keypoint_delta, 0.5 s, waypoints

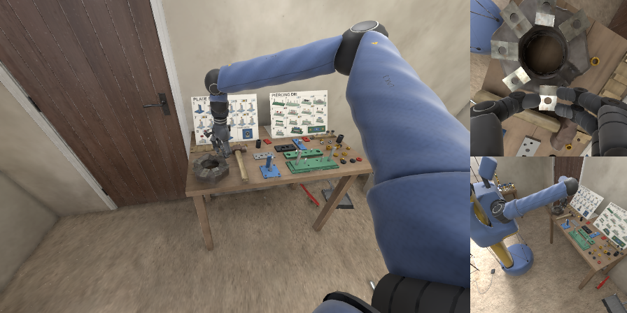R -69 496 656, -1 100 2, -53 -3 85, 23, tips 0 -25 159, 15 21 160, -15 21 160. Base. Head -14 38. Camera 1379, 0 62 79, 100 0 0

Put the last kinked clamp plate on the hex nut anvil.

R498523495491500510507501486t500503498i500498499m500497499 B500500500
